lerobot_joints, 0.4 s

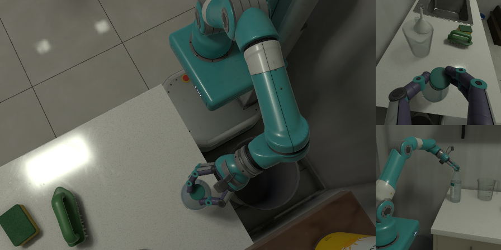R joints -74 28 66 -78 88 134, 358 417 236, 79 1 -61, 16 -97 18, 24, tips 0 -19 122, 10 17 122, -10 23 123. Torso joints 512. Camera 398 442 955, -13 -22 -97, -87 49 0
{"j1.pos": -74.0, "j2.pos": 27.9, "j3.pos": 66.3, "j4.pos": -77.6, "j5.pos": 88.1, "j6.pos": 133.7, "grip.pos": 23, "thumb_x.pos": 0.0, "thumb_y.pos": -18.8, "thumb_z.pos": 121.9, "index_x.pos": 9.7, "index_y.pos": 16.8, "index_z.pos": 122.0, "middle_x.pos": -9.7, "middle_y.pos": 22.7, "middle_z.pos": 123.2, "t1.pos": 512.3}

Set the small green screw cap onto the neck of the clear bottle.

{"j1.pos": -74.1, "j2.pos": 28.8, "j3.pos": 64.4, "j4.pos": -78.2, "j5.pos": 90.7, "j6.pos": 133.2, "grip.pos": 26, "thumb_x.pos": 0.0, "thumb_y.pos": -21.3, "thumb_z.pos": 122.2, "index_x.pos": 9.7, "index_y.pos": 18.8, "index_z.pos": 122.0, "middle_x.pos": -9.7, "middle_y.pos": 24.9, "middle_z.pos": 123.2, "t1.pos": 511.9}
